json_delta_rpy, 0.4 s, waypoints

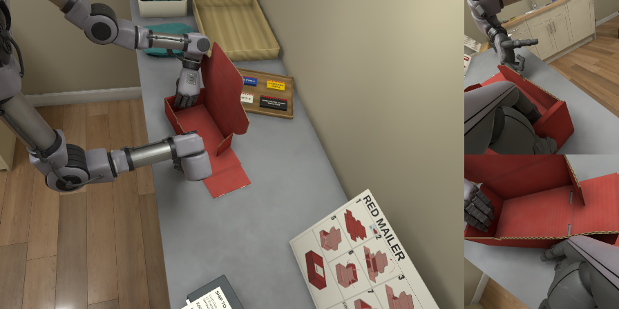R 382 -133 59, -58 71 -40, 71 20 -67, 74, tips 15 -13 123, 26 108 123, 5 44 74, -11 40 66, -27 38 60. L 479 79 46, -24 7 -97, 27 96 0, 3, tips 19 -35 124, 21 -55 126, 5 -50 124, -11 -52 120, -29 -52 109. Base. Camera 208 -792 986, 32 51 -80, 92 -38 12

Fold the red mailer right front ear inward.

{"right": {"position": {"x": 0.2, "y": -4.4, "z": -1.3}, "rotation": {"roll": -0.5, "pitch": -0.8, "yaw": -3.8}, "grip": 0.75, "thumb": {"thumb_x": 0.2, "thumb_y": 0.6, "thumb_z": 0.7}, "index": {"index_x": -0.1, "index_y": -3.2, "index_z": 0.8}, "middle": {"middle_x": 0.0, "middle_y": -0.5, "middle_z": 0.7}, "ring": {"ring_x": 0.1, "ring_y": -0.2, "ring_z": 0.1}, "little": {"little_x": 0.3, "little_y": 0.1, "little_z": 0.0}}, "left": {"position": {"x": -6.2, "y": -1.1, "z": -7.5}, "rotation": {"roll": -0.1, "pitch": 0.3, "yaw": -0.3}, "grip": 0.00, "thumb": {"thumb_x": -1.2, "thumb_y": -27.5, "thumb_z": -11.7}, "index": {"index_x": -2.0, "index_y": 19.5, "index_z": -8.6}, "middle": {"middle_x": 0.0, "middle_y": 4.8, "middle_z": -2.6}, "ring": {"ring_x": -0.2, "ring_y": 0.2, "ring_z": -0.1}, "little": {"little_x": -1.3, "little_y": 0.4, "little_z": -0.1}}, "base": {"forward": -0.1, "left": 0.1, "turn_left": 0.0}}
